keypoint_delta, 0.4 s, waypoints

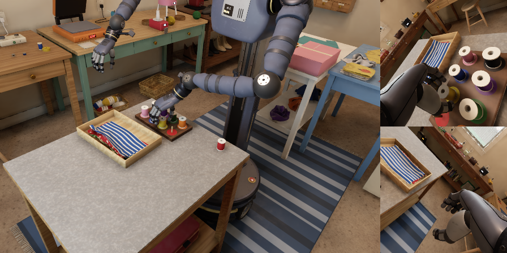R -364 572 1218, -4 100 -8, -46 -9 -88, 52, tips 15 13 124, 21 80 125, 3 80 126, -13 80 122, -27 83 109. L -74 687 984, -4 100 -1, 97 4 23, 47, tips 15 -16 125, 21 -78 125, 4 -78 125, -13 -78 122, -28 -80 110. Base. Camera 1525, 4 59 81, 100 -7 0

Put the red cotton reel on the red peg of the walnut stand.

R500500500498500496502501504t500500500i500500500m500500500r500500500l500500500 L501471498500499500509502502t500499500i500499500m500500500r500500500l500500500 B500500500
